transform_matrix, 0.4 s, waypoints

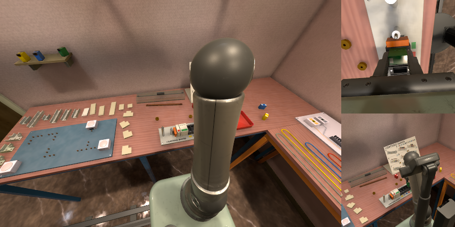R 376 -164 69, 0 0 -100, -100 0 0, 35. Base. Head -12 49. Camera 9 134 632, 65 -13 -75, -20 -98 0
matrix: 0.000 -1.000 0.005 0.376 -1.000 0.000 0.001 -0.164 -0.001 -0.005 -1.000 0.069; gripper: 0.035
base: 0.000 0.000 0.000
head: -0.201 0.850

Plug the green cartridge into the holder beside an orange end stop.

matrix: 0.000 -1.000 0.004 0.376 -1.000 0.000 0.001 -0.164 -0.001 -0.004 -1.000 0.049; gripper: 0.025
head: -0.200 0.850
